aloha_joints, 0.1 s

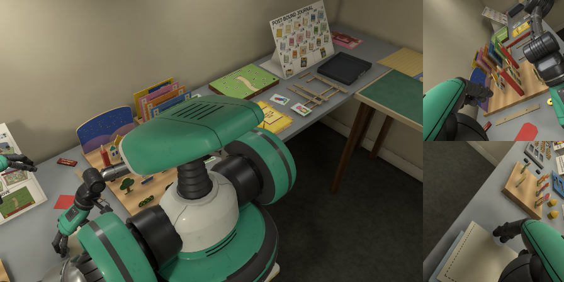R joints 73 3 -84 87 70 -57 -9, 372 220 32, 0 0 -100, 0 100 0, 96, tips 16 -12 123, 24 107 124, 6 106 126, -10 40 66, -22 39 60. L joints 50 51 -5 92 104 -100 -48, 485 291 260, 7 -26 -96, -23 93 -27, 96, tips 15 12 123, 21 -106 124, 4 -106 125, -13 -107 122, -28 -104 102. Torso joints 228. Base. Camera -331 274 992, 56 -47 -68, -65 -76 0
[0.870, 0.892, -0.081, 1.611, 1.815, -1.746, -0.830, 1.00, 0.015, 0.012, 0.123, 0.021, -0.106, 0.124, 0.004, -0.106, 0.125, -0.013, -0.107, 0.122, -0.028, -0.104, 0.102, 1.265, 0.049, -1.457, 1.525, 1.213, -0.995, -0.163, 1.00, 0.016, -0.012, 0.123, 0.024, 0.107, 0.124, 0.006, 0.106, 0.126, -0.010, 0.040, 0.066, -0.022, 0.039, 0.060, 0.228, 0.000, 0.000, 0.000]

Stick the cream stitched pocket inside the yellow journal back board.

[0.870, 0.892, -0.081, 1.611, 1.815, -1.746, -0.830, 1.00, 0.015, 0.012, 0.123, 0.021, -0.106, 0.124, 0.004, -0.106, 0.125, -0.013, -0.107, 0.122, -0.028, -0.104, 0.102, 1.266, 0.055, -1.456, 1.532, 1.214, -0.997, -0.162, 0.88, 0.015, -0.002, 0.125, 0.024, 0.094, 0.125, 0.006, 0.096, 0.126, -0.010, 0.040, 0.066, -0.021, 0.039, 0.059, 0.228, 0.000, 0.000, 0.000]
